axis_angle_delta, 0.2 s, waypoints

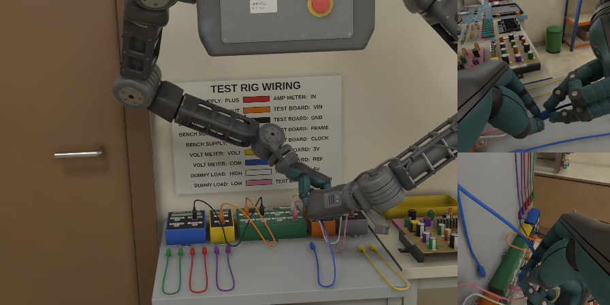R 129 -94 110, 87 0 -49, 0 100 0, 0, tips 15 38 124, 17 55 126, 6 43 67, -10 41 59. L 159 -96 104, -50 -1 -87, -1 100 0, 0, tips 15 -36 125, 16 -57 126, 7 -45 63, -10 -43 55. Base. Camera -1296 153 610, 97 -3 -23, -4 -100 -4

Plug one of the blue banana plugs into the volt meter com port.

right position: 0.0 0.0 0.0; thumb: 0.1 0.9 -0.3; index: 0.1 -0.9 -0.3; middle: 0.0 0.0 -0.2; ring: 0.0 0.1 -0.1
left position: 0.0 0.0 0.0; gripper: 0.3; thumb: 0.0 0.2 0.0; index: 0.0 -0.3 0.0; middle: 0.0 0.0 0.0; ring: 0.0 0.0 0.0
base: 0.0 0.0 0.0
